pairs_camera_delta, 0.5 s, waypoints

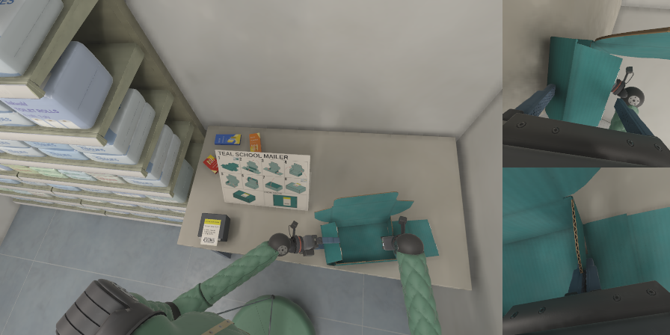R 572 293 1208, 16 12 98, 98 -14 -15, 4. L 313 303 1175, 98 3 20, 19 -43 -88, 110. Base. Camera 1325, -19 -41 -89

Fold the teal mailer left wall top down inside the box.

R: position x=-1 y=+2 z=+4 rotation rx=+0.7 ry=+0.4 rz=+0.7 grip=-4 | L: position x=+5 y=-2 z=+0 rotation rx=+0.1 ry=+3.7 rz=-1.7 | base forward=+0 left=+0 turn_left=+0.0
